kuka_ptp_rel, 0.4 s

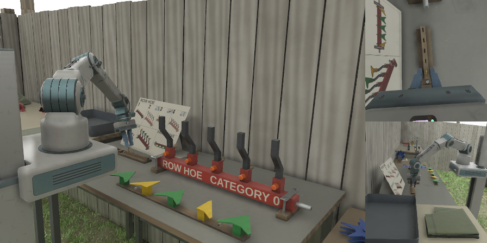R joints -48 73 -24 61 11 60 122, 590 313 69, -1 -32 -95, -100 1 1, 20. Torso joints 610. Base. Camera -464 -930 552, 75 63 -22, 65 -76 2

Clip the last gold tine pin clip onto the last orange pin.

PTP_REL {A1 -0.05, A2 0.01, A3 0.04, A4 0.05, A5 -0.15, A6 -0.17, A7 -0.35}
GRIP(0.0)
